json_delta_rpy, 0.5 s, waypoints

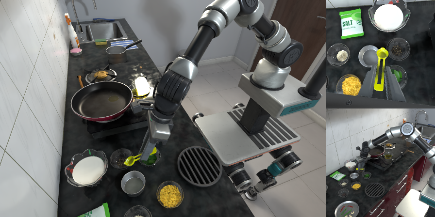R 683 168 134, 35 1 -94, -20 -98 -8, 22. Camera 753 521 664, -26 -69 -67, -94 34 2

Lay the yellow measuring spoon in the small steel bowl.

{"arm": {"position": {"x": -2.1, "y": 41.6, "z": -28.8}, "rotation": {"roll": -4.8, "pitch": -0.6, "yaw": 4.5}, "grip": 0.14}}
